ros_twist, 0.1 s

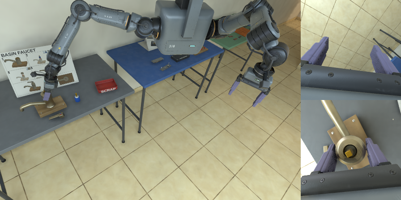R 114 -855 121, 6 -41 -91, -99 -15 0, 64. L 601 81 494, 0 -9 -100, -68 -73 6, 94. Base. Camera 1046 -469 993, -67 22 -71, 20 97 11

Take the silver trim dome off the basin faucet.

right_twist: {linear: {x: 0.000, y: 0.000, z: 0.000}, angular: {x: 0.00, y: 0.00, z: 0.00}}
right_gripper: {position: 0.018}
left_twist: {linear: {x: 0.000, y: 0.000, z: 0.000}, angular: {x: 0.00, y: 0.00, z: 0.00}}
left_gripper: {position: 0.094}
cmd_vel: {linear: {x: 0.000, y: 0.000}, angular: {z: 0.00}}
